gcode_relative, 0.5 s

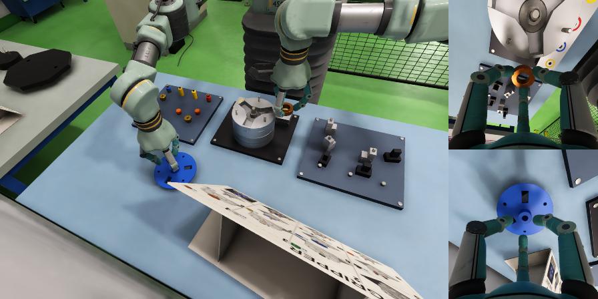R 678 -176 61, 0 0 -100, -49 87 0, 39, tips 0 -28 147, 24 14 147, -24 14 147. L 440 86 126, 0 0 -100, -64 -77 0, 35, tips 0 26 146, 23 -12 146, -22 -12 146. Base. Camera 937 171 590, -52 -32 -79, -41 91 -10

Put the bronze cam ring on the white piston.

T1 G91 G1 X0.0 Y-1.2 Z-0.2 A0.1 B0.0 C0.0 S39.9
T2 G91 G1 X11.6 Y-63.9 Z-15.6 A0.0 B-0.2 C6.7 S20.4
